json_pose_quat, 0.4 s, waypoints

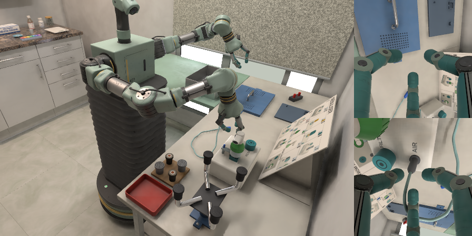R 665 -23 160, 22 27 -94, -86 50 -6, 31, tips 0 -23 146, 20 12 147, -20 12 146. L 487 429 262, 52 25 -82, 71 41 57, 37, tips 0 27 146, 23 -13 146, -23 -13 147. Base. Camera 885 -764 705, -46 68 -57, 81 59 4
{"right": {"position": [0.665, -0.023, 0.160], "rotation": [0.166, -0.494, 0.851, 0.059], "gripper": 0.031, "thumb": [0.000, -0.023, 0.146], "index": [0.020, 0.012, 0.147], "middle": [-0.020, 0.012, 0.146]}, "left": {"position": [0.487, 0.429, 0.262], "rotation": [0.168, 0.482, 0.823, 0.249], "gripper": 0.037, "thumb": [0.000, 0.027, 0.146], "index": [0.023, -0.013, 0.146], "middle": [-0.023, -0.013, 0.147]}, "base": [0.000, 0.000, 0.000]}

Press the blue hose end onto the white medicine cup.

{"right": {"position": [0.619, -0.016, 0.189], "rotation": [0.194, -0.649, 0.736, 0.016]}, "left": {"gripper": 0.038, "index": [0.022, -0.013, 0.146]}, "base": [0.000, 0.000, 0.001]}
